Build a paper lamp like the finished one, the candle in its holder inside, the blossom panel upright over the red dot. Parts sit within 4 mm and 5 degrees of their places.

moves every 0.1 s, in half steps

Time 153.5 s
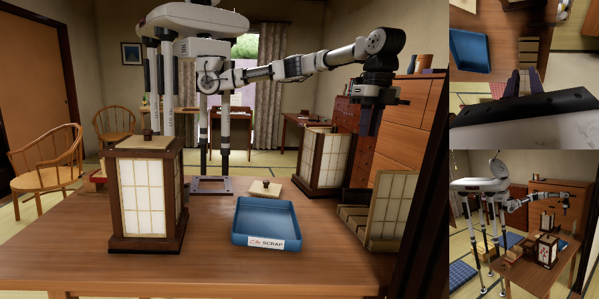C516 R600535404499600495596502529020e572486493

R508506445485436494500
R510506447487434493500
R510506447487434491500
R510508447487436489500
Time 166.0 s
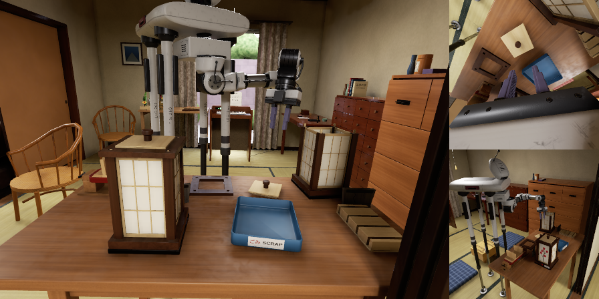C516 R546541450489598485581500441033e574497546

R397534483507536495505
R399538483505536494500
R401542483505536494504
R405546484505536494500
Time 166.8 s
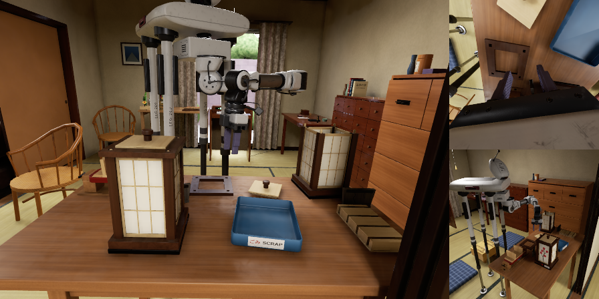C516 R506561443493600497540500408051e577500507

R433582489501536494503
R449590490501536492500
R461592492501534492500
R476582495501530494500
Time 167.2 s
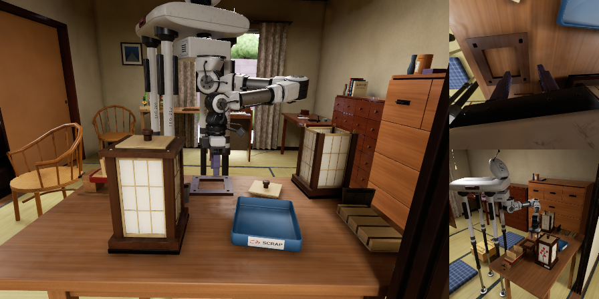C516 R495577442498600500518500402054e572506489

R490566497500522496500e487534474
R498538500500512498500
R500514500
hold
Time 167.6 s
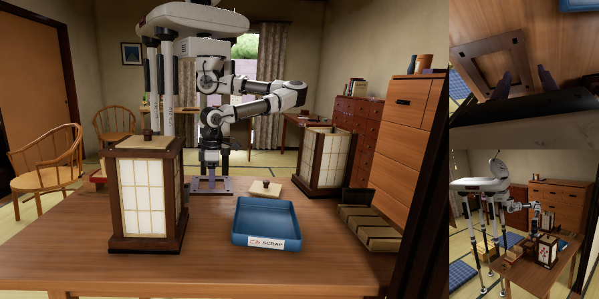C516 R493588441500600500504500400054e570511485

hold
R496524502
R494548503500502500500
R494550503
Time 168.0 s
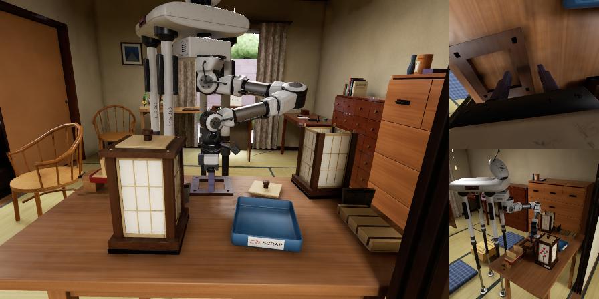C516 R492593442500600500504500400054e570514484

R498536502
R500518500
hold
hold
R500500500500500500460
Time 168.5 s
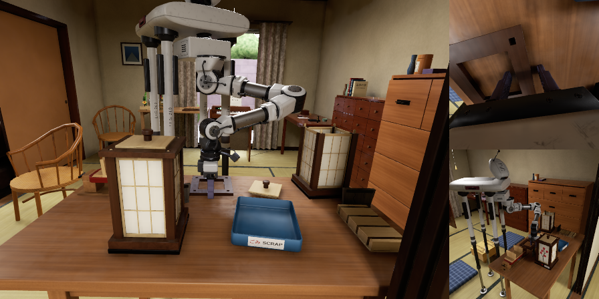C516 R492598442500600500504500400054e569516484

R500500500500500500460
R500500500500500500460
R500500500500500500460
R500500500500500500465
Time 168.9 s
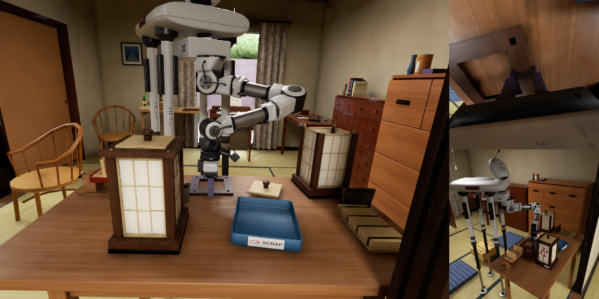C516 R492598442500600500504500400030e569516484

hold
R500496500
R500480500
R500462500
R500452500
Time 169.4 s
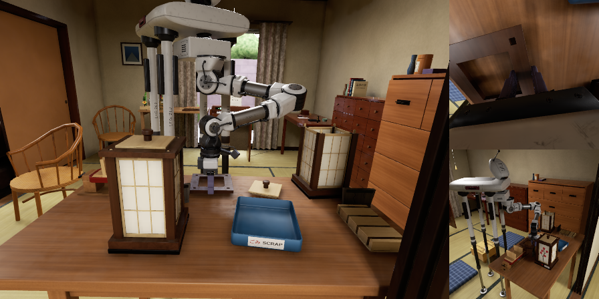C516 R492594442500600500504500400029e569514484

R500454500
R500470502500500500500
hold
hold
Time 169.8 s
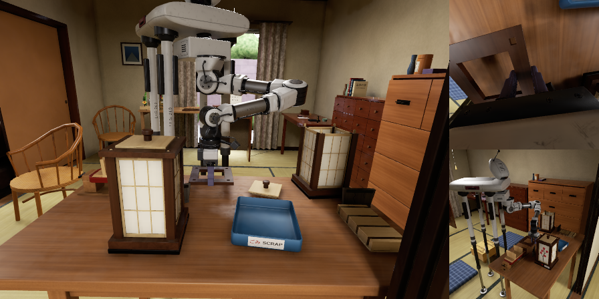C516 R492588442500600500504500400029e570510485

hold
R504464498e505490509
R512426499500498500500e508468517
R526402499
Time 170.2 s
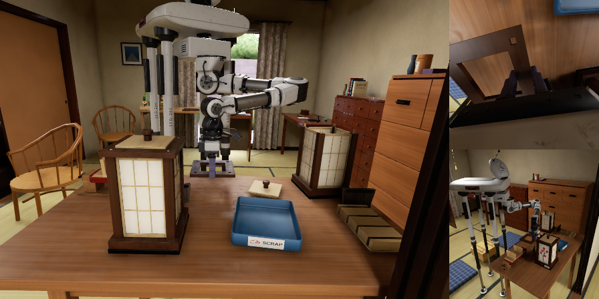C516 R494578442500600499504499400029e571507487

R542398499502498500500
R557400498502498500500
R569408497
R579416494500498500500
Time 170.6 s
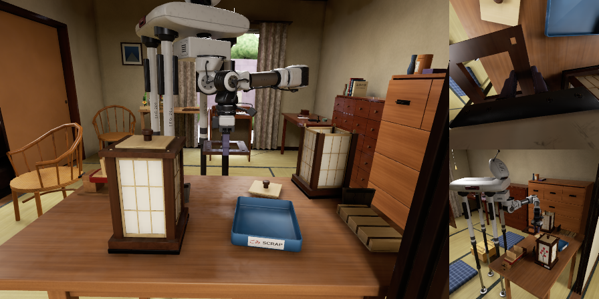C516 R506558441500600500505500400029e575495498

R589422495
R593430496500496500500
R597436494
R601440495502498500500
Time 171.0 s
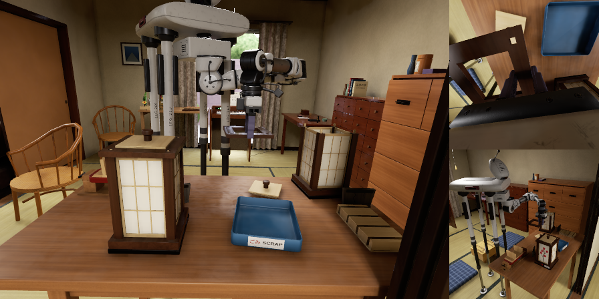C516 R526543440500600499507499400029e576489514

R603444495502498500500
R605450495
R607454493500498500500
R609458494500496500500
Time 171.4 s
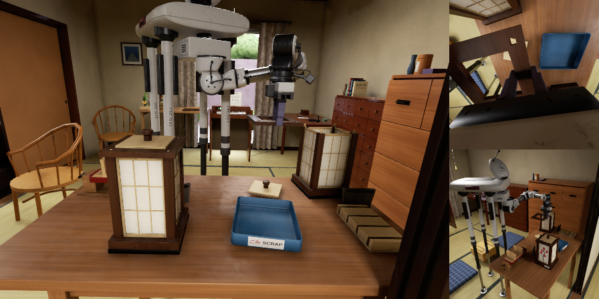C516 R549533438499600500509500400029e576486523

R609462494
R609466494e495476513
R611468494500498498500e491462507
R613472494
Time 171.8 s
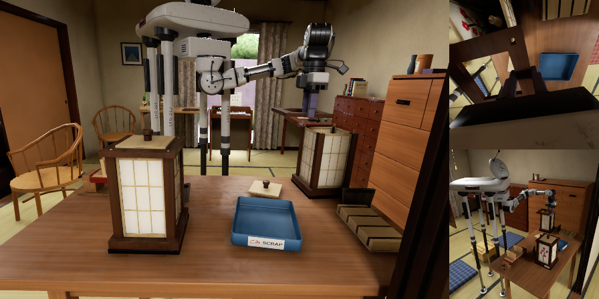C516 R572526437499600500510500401029e575482527

R609478494500498498500
R593492494500498500500
R573502496
R543506497500498498500
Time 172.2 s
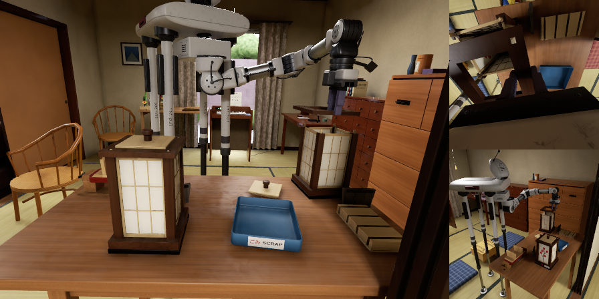C516 R590524436499600500511500401029e575481524

hold
hold
hold
hold
hold
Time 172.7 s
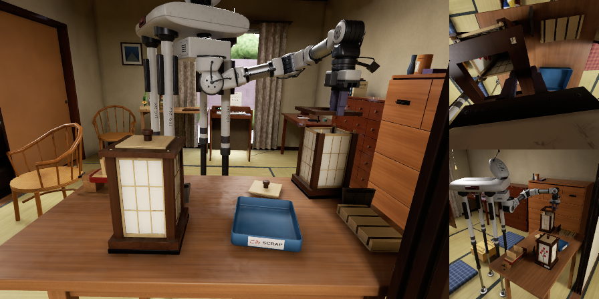C516 R591525436500600500512500401029e575481524

R513520513
R526540525502500500500
R531546529
R526538525
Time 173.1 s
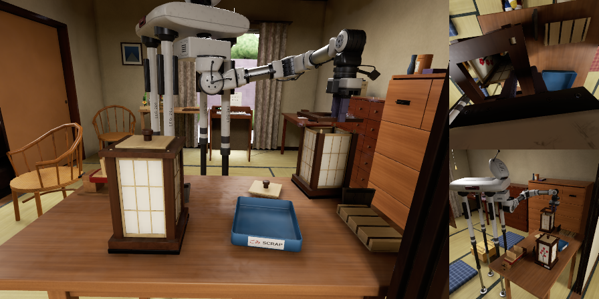C516 R595531440500600501512501401029e576485527

R518530518
R513522513
R507516509502500500500
R504512502
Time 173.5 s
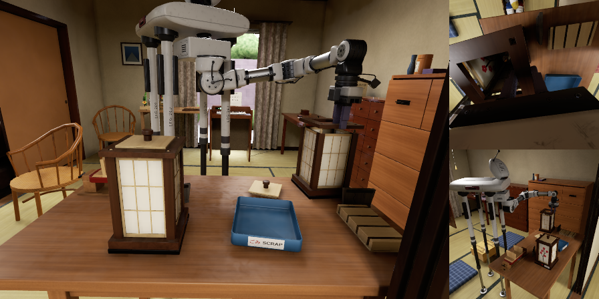C516 R598536443500600501512501401029e576488530

R500508500
R500508500
R500508500
R500510500
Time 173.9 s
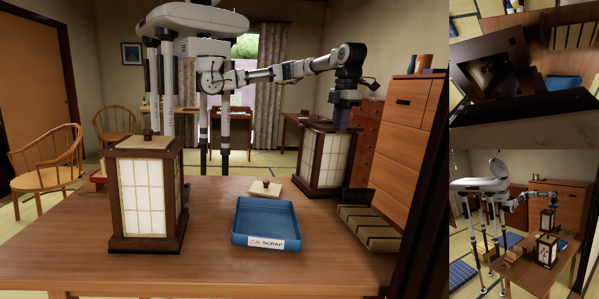C516 R598538443500600501512501401029e576488530

R500510500
R500510500
R500508500
R498506500
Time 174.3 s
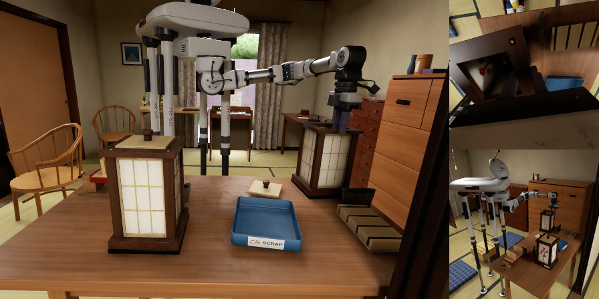C516 R598540443500600501512501401029e576489530

hold
hold
hold
R500504500500500500519
hold
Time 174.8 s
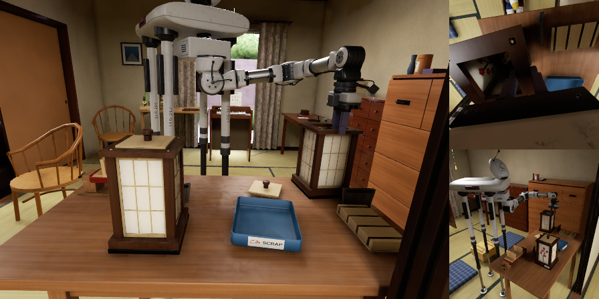C516 R598540443501600501512501401029e576489530

hold
hold
hold
hold
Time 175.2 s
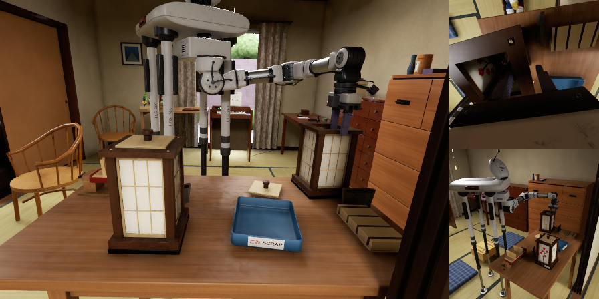C516 R598541443501600501512501401048e576490530

hold
hold
hold
hold
R500476500
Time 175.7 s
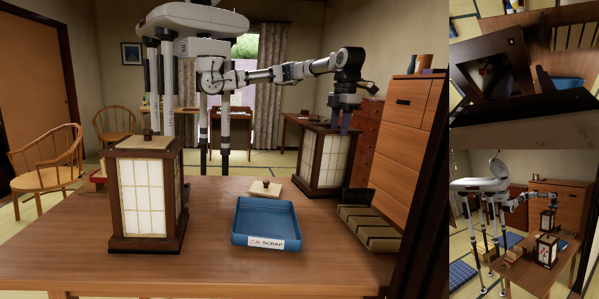C516 R598541443500600501512501401048e576490530

R498450502
R482428502500504500500
R461426506500508502500
R428448510500512502500
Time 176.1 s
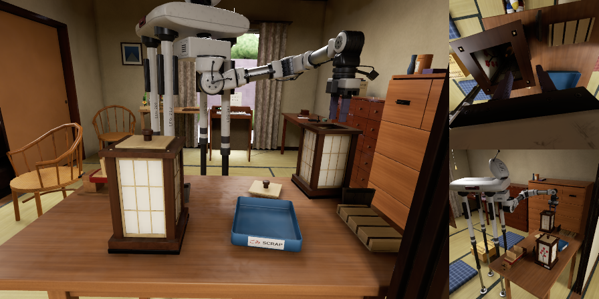C516 R594528443500600501509501400048e575483530

R404480514500514500500
R394508515500516500500
R392528515500516500500
R398546515500516502500
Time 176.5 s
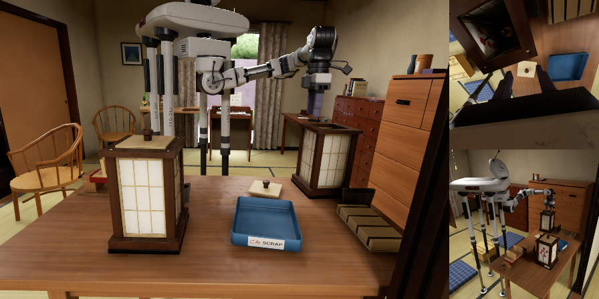C516 R573528446501600501498501400048e574482536

R404560514500516502500
R414574513500514502500
R423582510500514502503
R435590509500516502500
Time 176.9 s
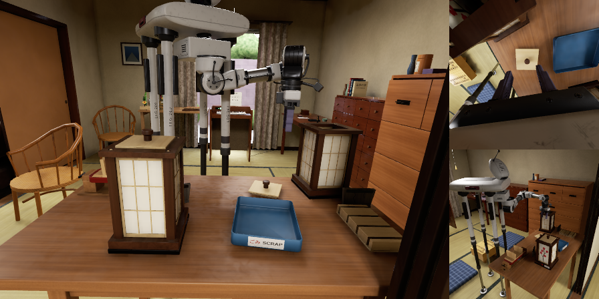C516 R555542449500600500487500401048e575489537

R445598508500516500500
R455604505500516500500
R465606504500516500500
R475608503500516502500
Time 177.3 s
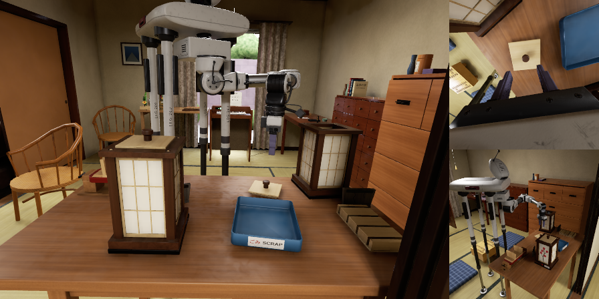C516 R545563450500600500476501403051e576498535

R484606502500514502500
R490592501500512500500
R496572502500510500500e499540494
R500540502500506500500e498528500
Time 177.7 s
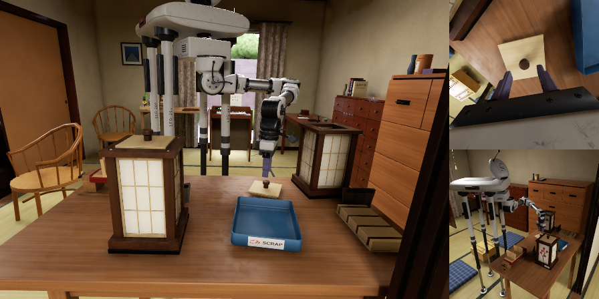C516 R542583451500600501467501406051e577508533

hold
hold
hold
hold
R500526498498502500500
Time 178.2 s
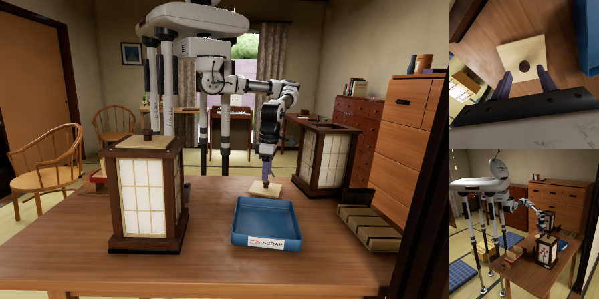C516 R542584451500600500466500406051e576510533

R498550498
R498550498
R500534498
R502518500
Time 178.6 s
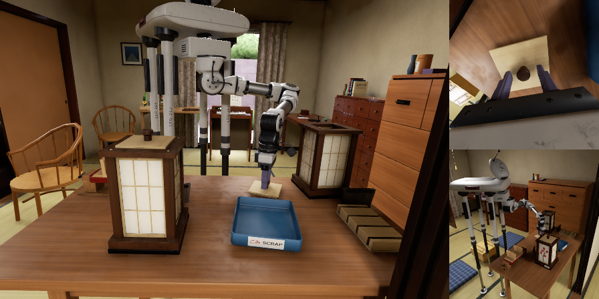C516 R542593450500600500465500406051e576514532

hold
R500500500
R498500500500500500460
R500500500500500500460
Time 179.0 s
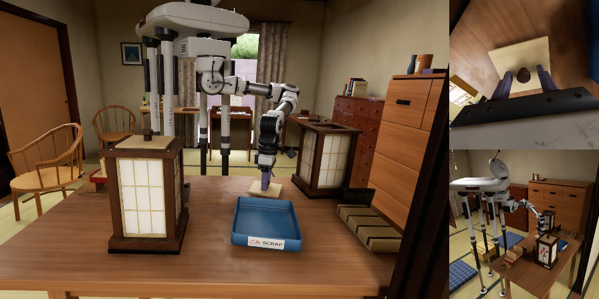C516 R542594451500600500465500406051e576514532

R500500500500500500460
hold
R500500500500500500463
hold
R500498500
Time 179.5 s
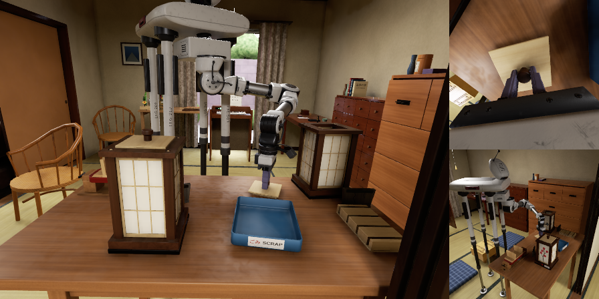C516 R542594451500600500465500406024e576514532

R500484500
R500466500
R500458500
R500460500
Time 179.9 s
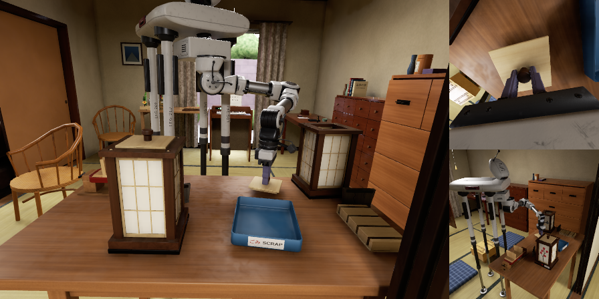C516 R542589451500600500465500406024e576511533

R500474500
hold
hold
hold
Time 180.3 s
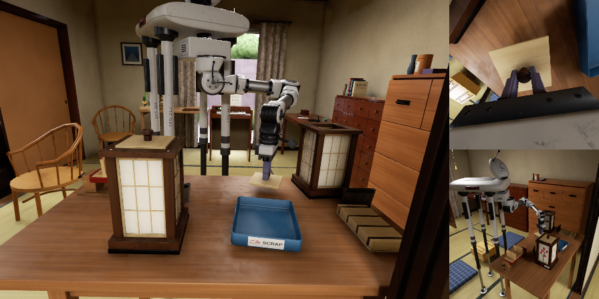C516 R542585451500600500465500406024e577509533

R502466500500496500500e500490504
R502428500500492500500e501470510
R506402501500488500500e501454510
R510394501500486500500
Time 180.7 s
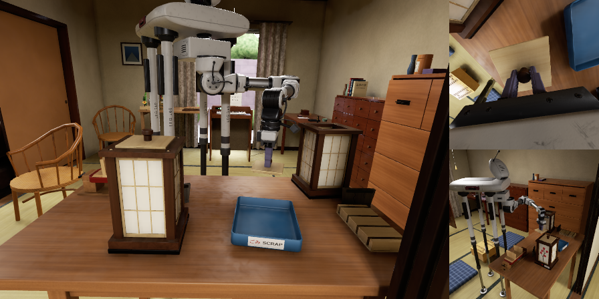C516 R543570451500600499471499404024e577504535

R514390501500486500500
R520388502500486500500
R528392505502486500500
R536394506502486500500
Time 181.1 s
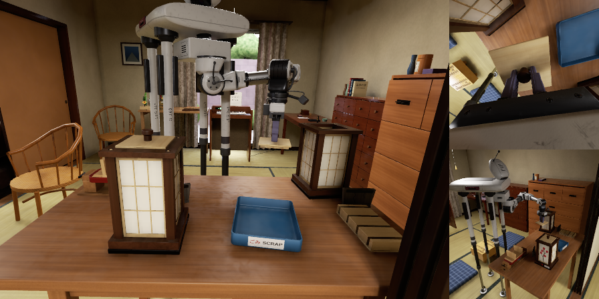C516 R548547452500600500481500402024e575492538

R544398507500486500500
R551402508500486500500
R563410509500486500500
R573418510500486500500
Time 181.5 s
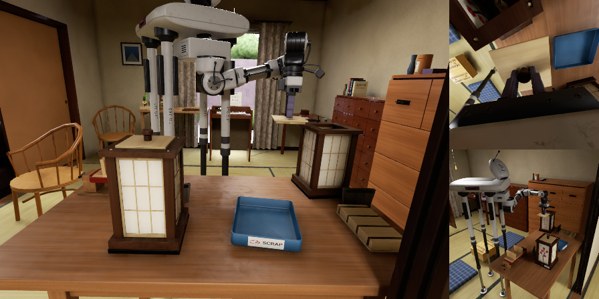C516 R560527453500600500491500400024e573482542

R583432513500486500500
R593446514500486500500
R603468515500486498500e489468511
R607490517500486498500e491474509
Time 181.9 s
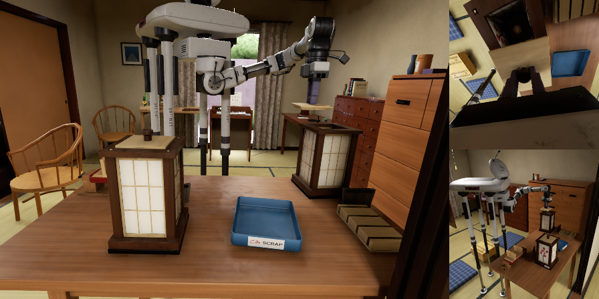C516 R580518456500600500502500400024e571477544

R599520517500486498500e500500504
R585550513500488500500e506522503
R559566508500488498500e508530501
R532562503500490498500
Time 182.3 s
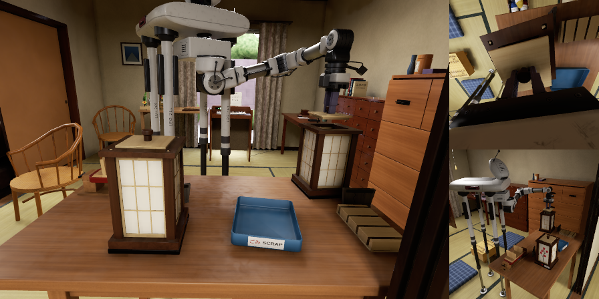C516 R595528458500600500511500401024e571480545

R510540501
hold
hold
hold
R500504500
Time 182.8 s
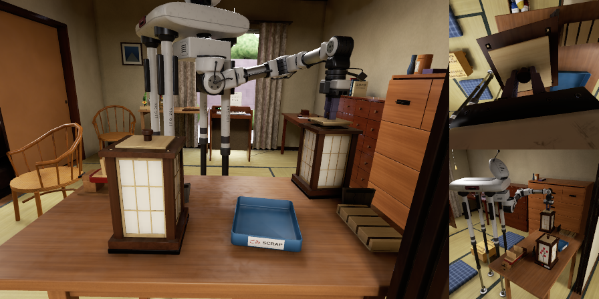C516 R596531458500600500512500401024e572482545

R500508500
R498512500
R498510500
R500510500
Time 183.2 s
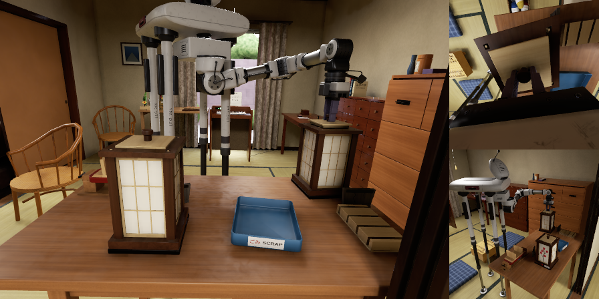C516 R596533458500600500512500401024e572483545

R500508500
R500508500
R500508500
R500508500
